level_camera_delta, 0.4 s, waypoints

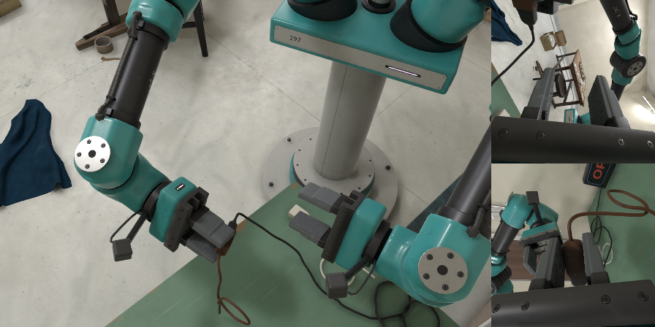R -40 600 294, 81 13 -57, -32 91 -26, 24. L 89 568 335, -83 5 55, 20 -90 39, 43. Camera 1546, 0 81 59, 100 0 0

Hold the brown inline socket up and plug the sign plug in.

R506521501496482529476 L537475514483511495500
